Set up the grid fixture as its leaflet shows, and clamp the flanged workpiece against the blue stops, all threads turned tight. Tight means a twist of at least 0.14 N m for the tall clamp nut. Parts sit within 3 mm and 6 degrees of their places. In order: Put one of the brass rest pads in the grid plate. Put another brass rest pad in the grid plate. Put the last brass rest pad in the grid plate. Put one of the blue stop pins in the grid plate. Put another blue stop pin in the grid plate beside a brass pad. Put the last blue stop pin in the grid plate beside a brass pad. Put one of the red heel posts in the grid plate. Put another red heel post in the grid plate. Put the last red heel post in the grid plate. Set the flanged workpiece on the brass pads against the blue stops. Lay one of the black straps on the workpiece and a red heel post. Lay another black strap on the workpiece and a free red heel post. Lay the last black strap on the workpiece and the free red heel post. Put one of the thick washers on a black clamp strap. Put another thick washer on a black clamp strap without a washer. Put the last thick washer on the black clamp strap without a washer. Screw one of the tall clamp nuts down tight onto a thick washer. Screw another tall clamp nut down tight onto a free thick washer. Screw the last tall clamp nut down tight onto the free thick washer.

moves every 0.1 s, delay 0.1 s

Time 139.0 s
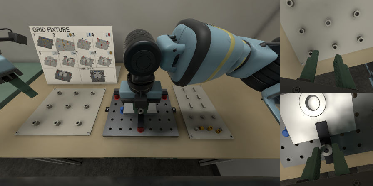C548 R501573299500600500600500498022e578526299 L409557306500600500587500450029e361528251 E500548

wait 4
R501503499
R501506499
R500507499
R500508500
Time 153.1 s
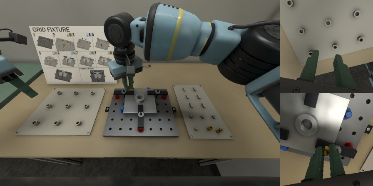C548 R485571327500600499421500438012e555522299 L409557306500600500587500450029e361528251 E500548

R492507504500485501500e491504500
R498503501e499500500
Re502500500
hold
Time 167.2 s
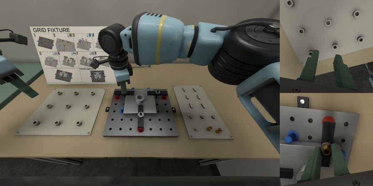C548 R482576328500600500460500592020e553519298 L408557306500600500587500450029e361528251 E500548

R499500500500446500500
R499500500500446501500
R500501500500446501500e502505501
R501500500500446500500
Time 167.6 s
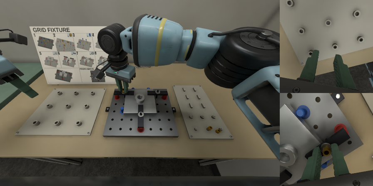C548 R482576328500600499406500534020e553522299 L408557306500600500587500450029e361528251 E500548

R500500500500446500500
R499500500500450501500e500504501
R500500500500469501500
R500500500501488500500
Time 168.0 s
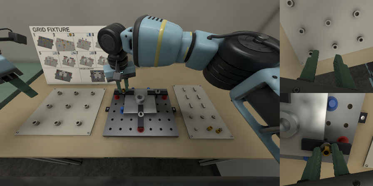C548 R482576328500600500408500462020e553524299 L409557306500600500587500450029e361528251 E500548

R500501500
hold
R500500500500501500480
hold
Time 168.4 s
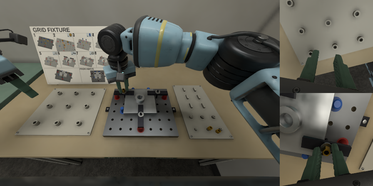C548 R482577328500600500410500457020e553524299 L408557306500600500587500450029e361528251 E500548

hold
hold
R500500500500504500500
R500500500500522500500
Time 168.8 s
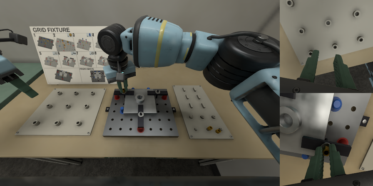C548 R482577328500600500409500458012e553524299 L408557306500600500587500450029e361528251 E500548

R500500500500542500500e499494499
R500500500500552500500
R500500500500553499500
R501500500499554499500e498495499
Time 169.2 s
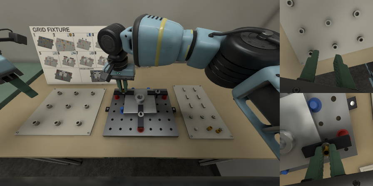C548 R482576328500600500402500519012e553523299 L408557306500600500587500450029e361528251 E500548

R501500500500554500500
R501500500500554499500e500493498
R501500500500554499500
R501500500500554499500e498493498
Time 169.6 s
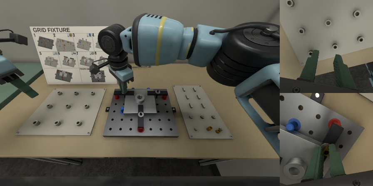C548 R482577328500600500454499589012e553520298 L408557306500600500587500450029e361528251 E500548

R501500500499554499500
R501500500499554499500e497493498
R501500500499554499500
R501500500500555499500e498491497
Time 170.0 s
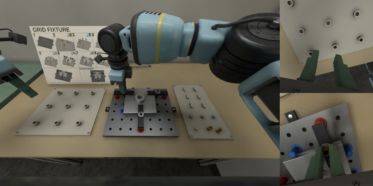C548 R482576328500600500522500598012e552518298 L409557306500600500587500450029e361528251 E500548

R501500500500555499500
R501500500500554499500
R501500500500554499500e498490496
R501500500500555499500
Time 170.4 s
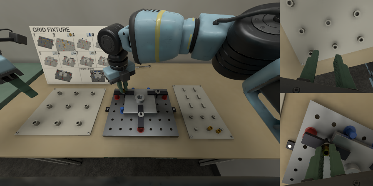C548 R482576328500600500591500542012e551514296 L408557306500600500587500450029e361528251 E500548

R501500500500554499500
R501500500500554500500e498490496
R501500500500554500500
R501500500500554499500e496490495
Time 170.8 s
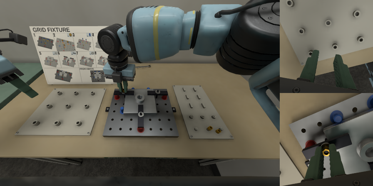C548 R482576328500600500596500473012e551511295 L408557306500600500587500450029e361528251 E500548

R501500500500554499500
R501500500500554499500e495489494
R501500500500553499500
R501501500500553499500e492489494
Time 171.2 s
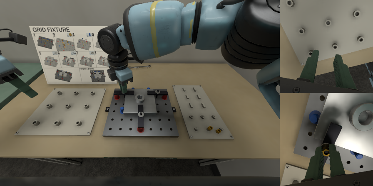C548 R482576328500600500548500412012e549507293 L408557306500600500587500450029e361528251 E500548

R501501500500551499500
R501500500500532499500
hold
hold
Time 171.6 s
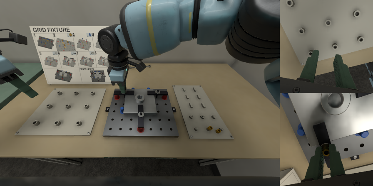C548 R482577328500600500491500400012e547503291 L409557306500600500587500450029e361528251 E500548

hold
R501500500500500500510
R501500500500500500508
hold
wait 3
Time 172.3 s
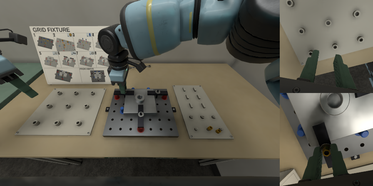C548 R482577328500600500491500400020e547503291 L408557306500600500587500450029e361528251 E500548

R500500500500488500500
R499500500500466500500e501505503
R500500500500451500500
R500500500500447500500
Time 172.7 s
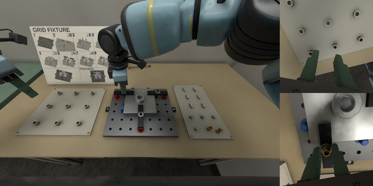C548 R482577328500600500523500403020e547504292 L408557306500600500587500450029e361528251 E500548

R500501500500446500500e505512506
R500501500500446501500
R500500500499446501500e503508504
R500499500500446500500
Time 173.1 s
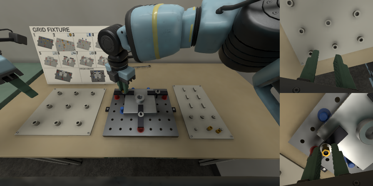C548 R482577328500600500586500449020e550509294 L408557306500600500587500450029e361528251 E500548

R499500499500446500500
R500501500500446500500e503510504
R500500501500446501500
R500500500500446500500e501508503
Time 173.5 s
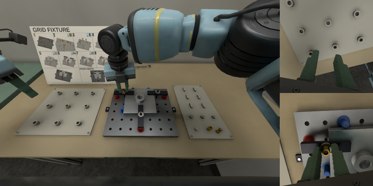C548 R482577329500600500596500527020e551513296 L408557306500600500587500450029e361528251 E500548

R500500499500446500500
R500500500500446500500e501506502
R500500500500446501500
R500500500500446501500
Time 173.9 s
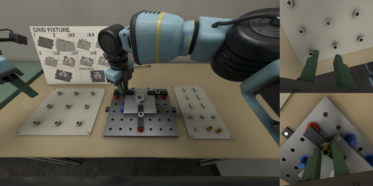C548 R482577329500600500547500588020e552516297 L408557306500600500587500450029e361528251 E500548

R500500500500446500500e500507502
R499500500500446500500
R499500500500446500500e499505501
R500500500500446500500
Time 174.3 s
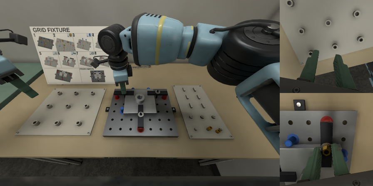C548 R482577328500600500469500595020e553520298 L408557306500600500587500450029e361528251 E500548

R500500500500446500500e500505501
R500500500500446501500
R500500500500446501500e501503501
R500501500500446500500
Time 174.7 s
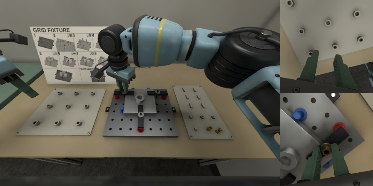C548 R482577329500600500410500543020e553523299 L408557306500600500587500450029e361528251 E500548

R500500500500446500500
R500500500500445501500e501504501
R500500500500458501500
R500500500500479500500
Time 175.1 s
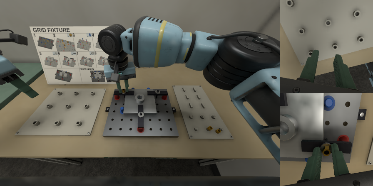C548 R482577328500600500406500467020e553524299 L408557306500600500587500450029e361528251 E500548

hold
R500500500
hold
R500500500500501500480
hold
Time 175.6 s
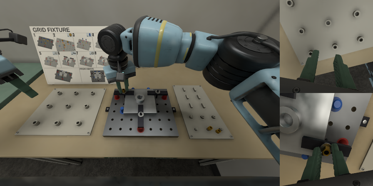C548 R482577328500600500410500457020e553524299 L408557306500600500587500450029e361528251 E500548

hold
hold
R500500500500512500500
R500500500500533500500
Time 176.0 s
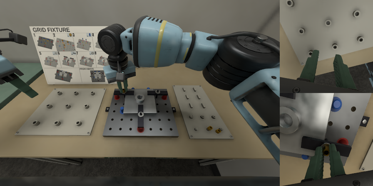C548 R482577328500600500409500458012e553524299 L408557306500600500587500450029e361528251 E500548

R500500500500548500500e501495499
R500500500500553499500
R500500500500554499500e498495499
R501500500500555499500
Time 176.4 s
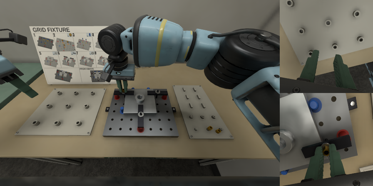C548 R482577328500600500402500518012e553523299 L408557306500600500587500450029e361528251 E500548

R501500500500555499500e500492498
R501500500500554499500
R501500500500554499500
R501500500500554499500e499493498
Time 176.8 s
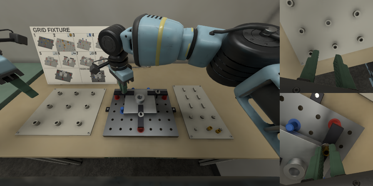C548 R482577329499600500446500584012e553521298 L409557306500600500587500450029e361528251 E500548

R501500500499554499500
R501500500499554499500e497493498
R501500500500554499500
R501501500500554499500e498491497
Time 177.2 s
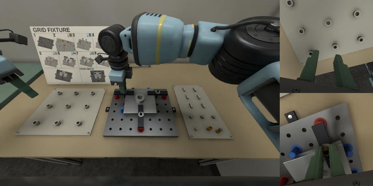C548 R482577329499600500523500597012e553518298 L408557306500600500587500450029e361528251 E500548

R501501500499554499500
R501501500499554499500e497492497
R501501500500554499500
R501501500500555499500e497492497
